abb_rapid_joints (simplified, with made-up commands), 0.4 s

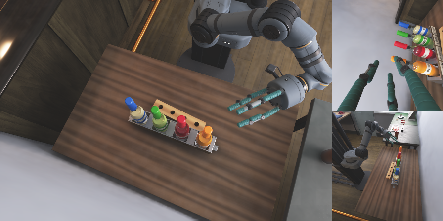R joints -6 -70 44 87 -128 145 -73, 536 224 296, 73 -68 1, -59 -64 -50, 54. Torso joints 623. Camera 784 140 984, -25 -19 -95, -38 92 -8
MoveAbsJ [-6.0,-69.7,44.3,87.3,-128.4,145.4,-73.1], v10, fine, tool0;
g_MoveTo 54.2;
Set_torso [622.9];

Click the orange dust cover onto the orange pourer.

Stop;
